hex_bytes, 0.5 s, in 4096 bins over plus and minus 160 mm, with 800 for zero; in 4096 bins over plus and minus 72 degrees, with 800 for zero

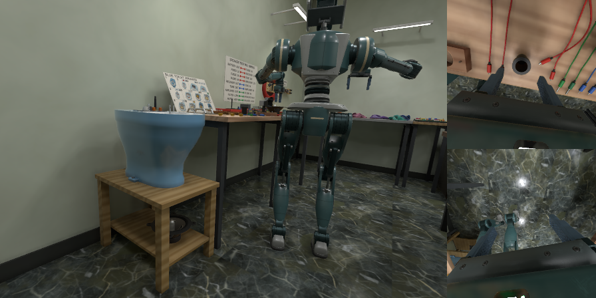R 905 -177 1576, 0 100 -1, 96 0 -27, 110. L 459 -78 1952, 0 100 -1, 60 1 80, 71. Base. Camera 846, 1 18 98, 100 -5 0

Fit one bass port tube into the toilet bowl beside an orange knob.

8008008008008008000008018068EF8008008005B9800800800
